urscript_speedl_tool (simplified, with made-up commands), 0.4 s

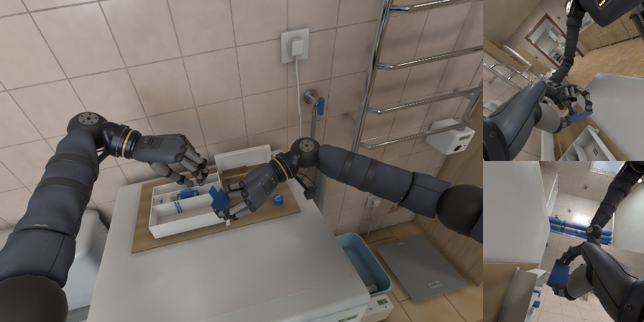R -89 438 380, -89 41 19, -28 -16 -95, 47, tips 15 16 124, 23 77 126, 7 80 126, -10 42 56, -22 42 51. L -146 354 378, 41 91 7, -91 40 14, 18, tips 15 -31 125, 23 -63 125, 7 -64 125, -10 -40 66, -22 -39 59. Base. Camera 548, -8 63 77, 99 12 0

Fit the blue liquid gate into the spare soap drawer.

right: speedl(in_tool([-0.007, 0.017, 0.004, -0.10, -0.08, -0.11]), a=5)
right: rq_move(169)
right: set_thumb([0.000, 0.000, 0.000])
right: set_index([0.000, 0.000, 0.000])
right: set_middle([0.000, 0.000, 0.000])
right: set_ring([0.000, 0.000, 0.000])
right: set_little([0.000, 0.000, 0.000])
left: speedl(in_tool([0.000, 0.000, 0.000, 0.00, 0.00, 0.00]), a=5)
left: rq_move(207)
left: set_thumb([0.000, 0.000, 0.000])
left: set_index([0.000, 0.000, 0.000])
left: set_middle([0.000, 0.000, 0.000])
left: set_ring([0.000, 0.000, 0.000])
left: set_little([0.000, 0.000, 0.000])
set_base([0.000, 0.000, 0.000])
